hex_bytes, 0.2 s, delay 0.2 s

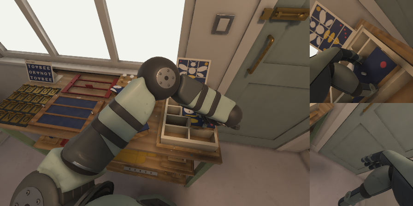R 484 368 104, 0 100 0, 44 0 90, 81, tips 13 -10 103, 18 89 104, 3 90 105, -11 90 102. L 230 528 347, -2 100 0, -17 0 -99, 49, tips 13 -9 105, 20 -71 106, 5 -71 106, -9 -36 47. Base. Head 26 49. Camera 629, 0 75 66, 100 0 0

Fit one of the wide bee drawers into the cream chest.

80080080080080080000080080080080080080080080080080080080080280083E800800800935800800800800800800800800800800800800800800800800800
